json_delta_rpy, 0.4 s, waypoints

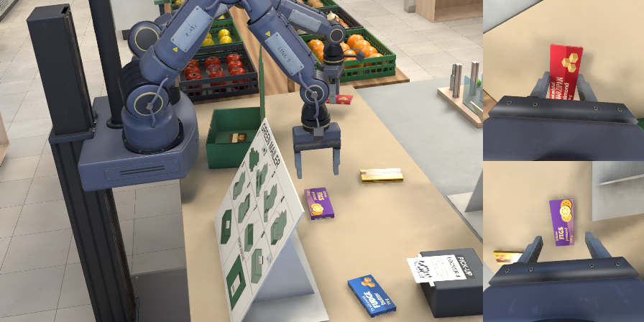R 461 -296 104, 0 0 -100, -100 7 0, 80. L 651 268 55, 0 0 -100, -45 -89 0, 49. Base. Camera 171 -1604 859, 7 88 -47, 99 -12 -9

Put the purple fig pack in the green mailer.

{"right": {"position": {"x": 0.8, "y": 2.2, "z": -86.5}, "rotation": {"roll": 0.0, "pitch": 0.0, "yaw": -0.5}}, "left": {"position": {"x": 0.2, "y": 0.0, "z": 0.1}, "rotation": {"roll": 0.0, "pitch": -0.1, "yaw": 0.0}, "grip": 0.39}}
